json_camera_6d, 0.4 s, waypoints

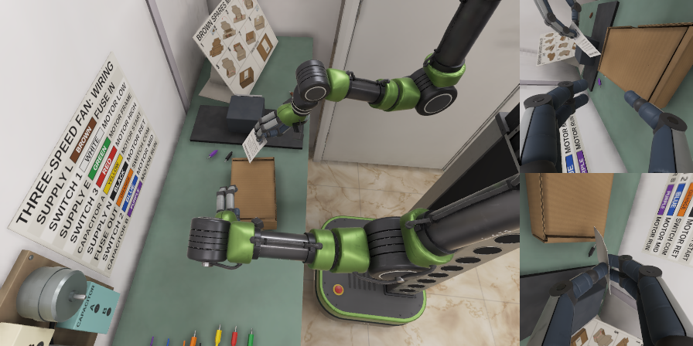R 4 -111 880, -74 42 52, -63 -16 -76, 0, tips 0 -5 143, 12 6 146, -12 6 146. L -69 76 777, 4 -48 88, 20 86 46, 49, tips 0 34 145, 12 -33 146, -12 -33 147. Base. Camera 1706, -4 -52 -85
{"right": {"position": [0.004, -0.111, 0.880], "rotation": [0.243, 0.892, -0.382, -0.627, -0.156, -0.763], "gripper": 0.000, "thumb": [0.000, -0.005, 0.143], "index": [0.012, 0.006, 0.146], "middle": [-0.012, 0.006, 0.146]}, "left": {"position": [-0.069, 0.076, 0.777], "rotation": [0.978, -0.158, -0.134, 0.203, 0.864, 0.460], "gripper": 0.049, "thumb": [0.000, 0.034, 0.145], "index": [0.012, -0.033, 0.146], "middle": [-0.012, -0.033, 0.147]}, "base": [0.000, 0.000, 0.000]}

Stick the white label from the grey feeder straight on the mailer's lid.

{"right": {"position": [0.003, -0.016, 0.840], "rotation": [-0.113, 0.894, -0.434, -0.445, -0.436, -0.782], "gripper": 0.000, "thumb": [0.000, 0.016, 0.132], "index": [0.012, -0.013, 0.135], "middle": [-0.012, -0.015, 0.135]}, "left": {"position": [-0.069, 0.076, 0.777], "rotation": [0.978, -0.159, -0.133, 0.203, 0.865, 0.460], "gripper": 0.050, "thumb": [0.000, 0.034, 0.145], "index": [0.012, -0.033, 0.146], "middle": [-0.012, -0.033, 0.147]}, "base": [0.000, 0.000, 0.000]}
